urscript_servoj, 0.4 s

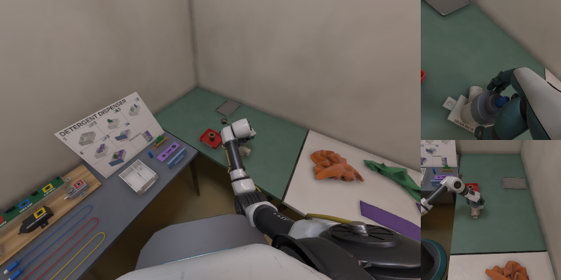R joints 23 -2 81 -28 -78 46, 546 -287 94, 0 0 -100, 70 -72 -1, 64, tips 15 7 124, 24 87 126, 6 86 125, -10 41 65, -21 39 59. Torso joints 421. Base. Camera 70 -16 719, 63 -11 -77, -17 -98 0
servoj([0.4047, -0.0378, 1.4127, -0.4936, -1.3590, 0.7984])
rq_move(84)
set_thumb([0.015, 0.007, 0.124])
set_index([0.024, 0.087, 0.126])
set_middle([0.006, 0.086, 0.125])
set_ring([-0.010, 0.041, 0.065])
set_little([-0.021, 0.039, 0.059])
set_torso([0.421])
set_base([0.000, 0.000, 0.0000])

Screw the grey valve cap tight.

servoj([0.3465, 0.1965, 1.5809, 0.2725, -1.2842, -0.1253])
rq_move(85)
set_base([0.000, 0.000, -0.0002])
